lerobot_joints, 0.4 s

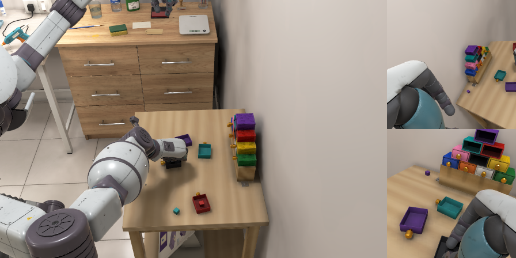R joints 149 34 -114 121 56 -49 106, 703 70 836, -4 38 -93, 99 10 0, 0, tips 22 44 153, 24 72 155, 8 55 90. L joints 152 70 -71 87 107 -95 -10, 685 472 1208, 0 0 -100, -81 59 0, 12, tips 21 -36 153, 23 -81 155, 9 -54 93. Torso joints 236. Base. Camera 744 -831 1834, 3 72 -69, 100 -5 -1
{"right_j1.pos": 148.6, "right_j2.pos": 34.3, "right_j3.pos": -114.3, "right_j4.pos": 121.0, "right_j5.pos": 55.7, "right_j6.pos": -48.9, "right_j7.pos": 105.9, "right_grip.pos": 0, "right_thumb_x.pos": 21.6, "right_thumb_y.pos": 43.5, "right_thumb_z.pos": 152.7, "right_index_x.pos": 24.1, "right_index_y.pos": 72.3, "right_index_z.pos": 154.6, "right_middle_x.pos": 8.2, "right_middle_y.pos": 54.7, "right_middle_z.pos": 89.6, "left_j1.pos": 152.4, "left_j2.pos": 69.6, "left_j3.pos": -71.3, "left_j4.pos": 87.2, "left_j5.pos": 106.5, "left_j6.pos": -95.0, "left_j7.pos": -10.3, "left_grip.pos": 10, "left_thumb_x.pos": 21.1, "left_thumb_y.pos": -35.5, "left_thumb_z.pos": 153.2, "left_index_x.pos": 23.0, "left_index_y.pos": -80.8, "left_index_z.pos": 154.8, "left_middle_x.pos": 8.8, "left_middle_y.pos": -54.4, "left_middle_z.pos": 92.9, "t1.pos": 236.1, "forward.pos": 0.0, "left.pos": 0.0, "turn_left.pos": 0.0}

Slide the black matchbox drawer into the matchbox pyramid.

{"right_j1.pos": 150.3, "right_j2.pos": 34.2, "right_j3.pos": -112.7, "right_j4.pos": 119.3, "right_j5.pos": 64.4, "right_j6.pos": -47.2, "right_j7.pos": 87.3, "right_grip.pos": 6, "right_thumb_x.pos": 21.6, "right_thumb_y.pos": 38.5, "right_thumb_z.pos": 152.7, "right_index_x.pos": 23.1, "right_index_y.pos": 78.3, "right_index_z.pos": 154.6, "right_middle_x.pos": 8.2, "right_middle_y.pos": 54.6, "right_middle_z.pos": 93.1, "left_j1.pos": 152.1, "left_j2.pos": 69.7, "left_j3.pos": -71.5, "left_j4.pos": 87.4, "left_j5.pos": 106.5, "left_j6.pos": -94.7, "left_j7.pos": -10.4, "left_grip.pos": 10, "left_thumb_x.pos": 21.1, "left_thumb_y.pos": -35.5, "left_thumb_z.pos": 153.2, "left_index_x.pos": 22.6, "left_index_y.pos": -81.3, "left_index_z.pos": 154.7, "left_middle_x.pos": 8.1, "left_middle_y.pos": -54.3, "left_middle_z.pos": 92.3, "t1.pos": 239.3, "forward.pos": 0.0, "left.pos": 0.1, "turn_left.pos": 0.0}
